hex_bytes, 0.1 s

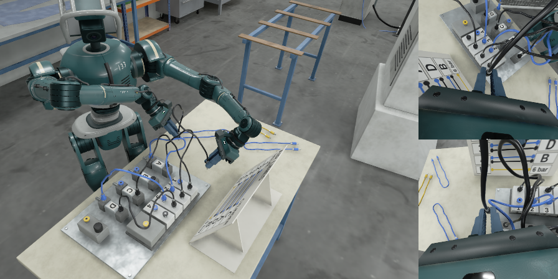R -81 821 957, 63 76 -17, -26 1 -96, 11. L 50 818 798, -63 77 -11, -18 -1 98, 12. Base. Camera 1038, 4 66 75, 100 -6 0

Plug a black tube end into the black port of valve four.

800800800800800800FFF800800800800800800FF180978E772
